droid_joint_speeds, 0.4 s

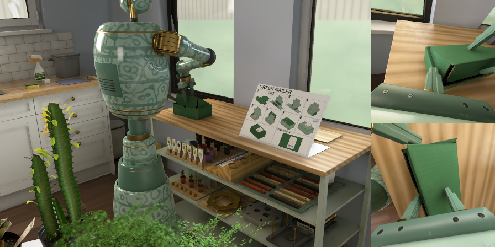R joints 75 3 -102 77 88 -86 19, 463 31 119, 20 -1 -98, 98 -4 20, 58. L joints 41 48 -85 106 -6 -41 92, 463 151 89, 74 -37 -56, -45 -89 1, 0. Torso joints 433. Base. Camera -1194 -1477 677, 69 65 -31, 67 -74 -4

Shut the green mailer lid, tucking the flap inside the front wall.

[-0.14, -0.11, 0.14, -0.48, 0.46, -0.07, -0.47, 0.50, 0.00, 0.00, 0.00, 0.00, 0.00, 0.00, 0.00, 1.00, 0.000, 0.000, 0.000, 0.000]
